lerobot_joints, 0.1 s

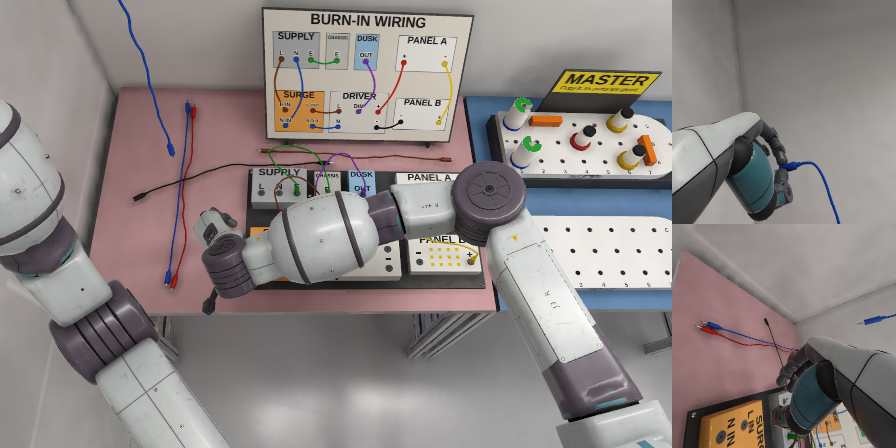R joints 98 3 -103 92 39 -82 57, 679 215 158, 26 -42 -87, 85 52 0, 33, tips 21 31 153, 34 85 155, 9 85 155. L joints 90 26 0 77 49 -80 11, 855 351 776, 55 -52 -66, -78 -4 -63, 0, tips 23 -45 133, 30 -69 135, 9 -56 78. Torso joints 552. Base. Camera 216 198 1201, 38 -18 -91, -28 -96 7
{"right_j1.pos": 97.5, "right_j2.pos": 2.7, "right_j3.pos": -103.0, "right_j4.pos": 91.9, "right_j5.pos": 39.4, "right_j6.pos": -82.1, "right_j7.pos": 57.4, "right_grip.pos": 27, "right_thumb_x.pos": 21.2, "right_thumb_y.pos": 31.5, "right_thumb_z.pos": 153.4, "right_index_x.pos": 33.9, "right_index_y.pos": 84.5, "right_index_z.pos": 155.2, "right_middle_x.pos": 9.0, "right_middle_y.pos": 84.6, "right_middle_z.pos": 155.0, "left_j1.pos": 89.6, "left_j2.pos": 25.5, "left_j3.pos": 0.5, "left_j4.pos": 76.8, "left_j5.pos": 49.5, "left_j6.pos": -79.9, "left_j7.pos": 10.5, "left_grip.pos": 0, "left_thumb_x.pos": 23.3, "left_thumb_y.pos": -45.0, "left_thumb_z.pos": 132.7, "left_index_x.pos": 30.3, "left_index_y.pos": -69.1, "left_index_z.pos": 134.7, "left_middle_x.pos": 8.9, "left_middle_y.pos": -55.6, "left_middle_z.pos": 78.3, "t1.pos": 551.9, "forward.pos": 0.0, "left.pos": 0.0, "turn_left.pos": 0.0}

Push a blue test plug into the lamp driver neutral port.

{"right_j1.pos": 97.5, "right_j2.pos": 2.7, "right_j3.pos": -103.0, "right_j4.pos": 91.9, "right_j5.pos": 39.4, "right_j6.pos": -82.1, "right_j7.pos": 57.4, "right_grip.pos": 28, "right_thumb_x.pos": 21.4, "right_thumb_y.pos": 30.8, "right_thumb_z.pos": 153.4, "right_index_x.pos": 33.9, "right_index_y.pos": 84.6, "right_index_z.pos": 155.2, "right_middle_x.pos": 9.0, "right_middle_y.pos": 84.7, "right_middle_z.pos": 154.9, "left_j1.pos": 89.6, "left_j2.pos": 25.5, "left_j3.pos": 0.5, "left_j4.pos": 76.8, "left_j5.pos": 49.5, "left_j6.pos": -79.9, "left_j7.pos": 10.6, "left_grip.pos": 0, "left_thumb_x.pos": 27.3, "left_thumb_y.pos": -54.0, "left_thumb_z.pos": 128.7, "left_index_x.pos": 30.3, "left_index_y.pos": -57.3, "left_index_z.pos": 126.8, "left_middle_x.pos": 8.9, "left_middle_y.pos": -55.6, "left_middle_z.pos": 78.2, "t1.pos": 551.9, "forward.pos": 0.0, "left.pos": 0.0, "turn_left.pos": 0.0}
